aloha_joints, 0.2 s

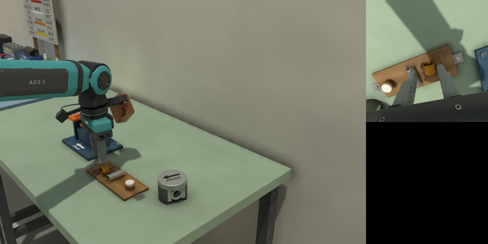R joints -43 -5 109 0 76 27, 458 364 72, 0 0 -100, -27 96 0, 37. Camera 403 -574 571, 28 87 -40, 95 -31 -1
[-0.743, -0.086, 1.902, -0.002, 1.326, 0.471, 0.34]

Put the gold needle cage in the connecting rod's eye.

[-0.747, -0.075, 1.959, -0.001, 1.255, 0.475, 0.34]
